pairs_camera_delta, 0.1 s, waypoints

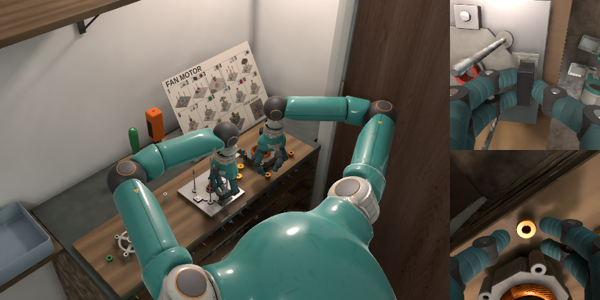R 143 61 1469, -2 78 63, -97 13 -20, 27, tips 0 -23 146, 12 21 147, -12 22 147. L -3 129 1377, -2 73 69, 72 49 -50, 7, tips 0 12 144, 12 -12 146, -12 -12 146. Base. Camera 1046, -1 -77 -64

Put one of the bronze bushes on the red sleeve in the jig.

R: position x=+0 y=+11 z=+9 rotation rx=+0.1 ry=+0.5 rz=+0.6 grip=-2 thumb thumb_x=+0 thumb_y=+3 thumb_z=+0 index index_x=+0 index_y=-2 index_z=+0 middle middle_x=+0 middle_y=-2 middle_z=+0 | L: position x=+0 y=+2 z=+1 grip=-7 thumb thumb_x=+0 thumb_y=-30 thumb_z=-18 index index_x=+0 index_y=+26 index_z=-14 middle middle_x=+0 middle_y=+26 middle_z=-14 | base forward=+0 left=+0 turn_left=+0.0
